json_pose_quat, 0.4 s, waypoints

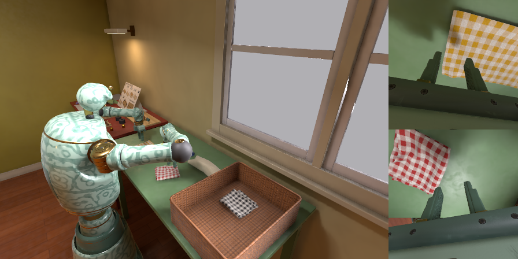R 425 -169 128, 4 -1 -100, 26 -97 2, 39. L 465 368 56, -1 -3 -100, -2 -100 3, 42. Base. Camera -65 -1049 819, 54 73 -43, 80 -60 0
{"right": {"position": [0.425, -0.169, 0.128], "rotation": [0.007, 0.991, 0.132, 0.021], "gripper": 0.039}, "left": {"position": [0.465, 0.368, 0.056], "rotation": [0.017, 1.000, -0.008, -0.003], "gripper": 0.042}, "base": [0.000, 0.000, 0.000]}

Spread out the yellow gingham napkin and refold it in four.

{"right": {"position": [0.426, -0.169, 0.128]}, "left": {"position": [0.465, 0.366, 0.011]}}
